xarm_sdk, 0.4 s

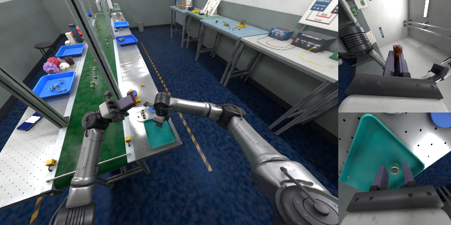R 557 -246 40, 9 6 -99, 53 -85 0, 36. L 560 -124 284, -32 -85 42, -21 50 84, 8. Base. Head -38 50. Camera 221 -47 591, 50 -40 -77, -62 -79 0
right.set_servo_cartesian([556.6, -245.7, 39.9, -179.9, -6.1, 31.9])
right.set_gripper_position(322)
left.set_servo_cartesian([560.1, -123.8, 284.3, 63.2, -20.1, -11.1])
left.set_gripper_position(71)
base.move(0.0, 0.0, 0.0)
head.move(-38.1, 50.1)

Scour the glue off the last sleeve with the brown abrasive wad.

right.set_servo_cartesian([556.1, -245.9, 50.0, -180.0, -0.3, 31.9])
left.set_servo_cartesian([560.0, -123.9, 284.2, 63.2, -20.1, -11.1])
left.set_gripper_position(38)
base.move(0.1, 0.1, 0.0)
head.move(-38.0, 50.1)
